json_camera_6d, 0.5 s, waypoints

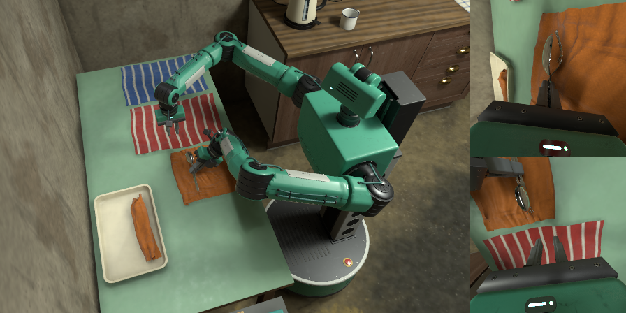R -255 -102 1604, -1 62 79, -96 22 -19, 23. L -170 58 1594, -68 59 43, 66 24 71, 3. Base. Camera 2139, 2 -60 -80
{"right": {"position": [-0.255, -0.102, 1.604], "rotation": [0.285, 0.755, -0.591, -0.958, 0.216, -0.186], "gripper": 0.023}, "left": {"position": [-0.170, 0.058, 1.594], "rotation": [-0.313, -0.767, 0.560, 0.665, 0.244, 0.706], "gripper": 0.003}, "base": [0.000, 0.000, 0.000]}

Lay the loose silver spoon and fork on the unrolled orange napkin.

{"right": {"position": [-0.254, -0.102, 1.605], "rotation": [0.285, 0.755, -0.591, -0.958, 0.216, -0.186], "gripper": 0.023}, "left": {"position": [-0.170, 0.060, 1.596], "rotation": [-0.313, -0.768, 0.559, 0.664, 0.244, 0.706], "gripper": 0.000}, "base": [0.000, 0.000, 0.000]}
